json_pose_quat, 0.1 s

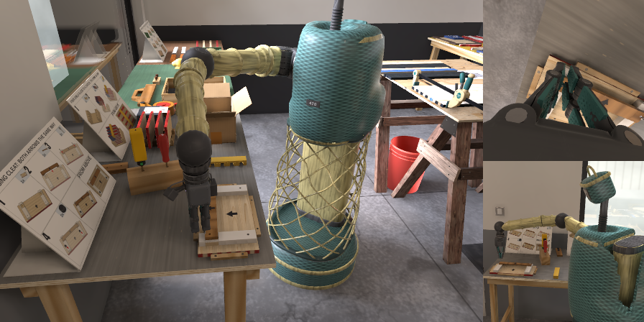R 954 4 89, 0 0 -100, -66 -75 0, 8. Base. Camera 1473 478 695, -72 -47 -51, -55 83 0
{"arm": {"position": [0.954, 0.004, 0.089], "rotation": [0.001, -0.935, 0.356, 0.000], "gripper": 0.008}, "base": [0.000, 0.000, 0.000]}

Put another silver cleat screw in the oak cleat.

{"arm": {"position": [0.952, 0.004, 0.088], "gripper": 0.000}}
